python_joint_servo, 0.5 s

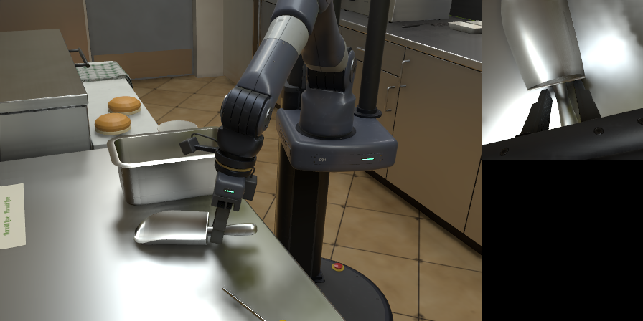R joints 28 56 58 -12 60 -106, 576 -321 22, 2 -21 -98, -99 12 -4, 33. Torso joints 523. Camera 1352 -358 517, -90 9 -42, 9 100 2
arm.servo_j([0.492, 0.979, 1.015, -0.204, 1.039, -1.846])
arm.gripper.move(0.033)
torso.move(0.523)

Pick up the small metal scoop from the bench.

arm.servo_j([0.494, 0.984, 1.025, -0.207, 1.014, -1.843])
arm.gripper.move(0.000)
